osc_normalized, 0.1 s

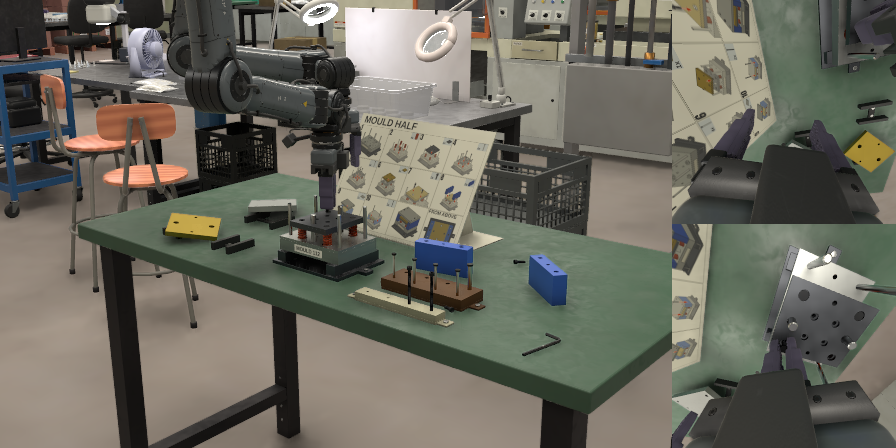R 263 41 120, 0 0 -100, -31 -95 0, 11. L 300 200 170, 0 0 -100, -94 -34 0, 80. Base. Camera 116 -1790 622, 9 95 -29, 100 -9 -2

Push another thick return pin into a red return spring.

[0.001, 0.002, -0.016, 0.000, 0.000, 0.000, 0.56, 0.000, 0.000, 0.000, 0.000, 0.000, 0.000, -0.71, 0.000, 0.000, 0.000]
